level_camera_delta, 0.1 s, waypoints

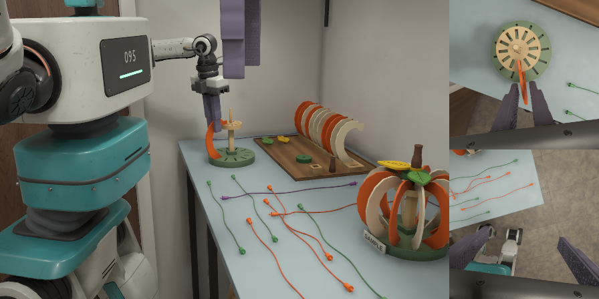R 24 55 547, 0 100 0, -21 0 -98, 128. L -39 330 1272, 8 99 7, 67 0 -74, 20. Base. Camera 459, -1 30 95, 100 2 0

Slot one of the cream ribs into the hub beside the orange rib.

R500500500 L499462497499500500500 B500500500
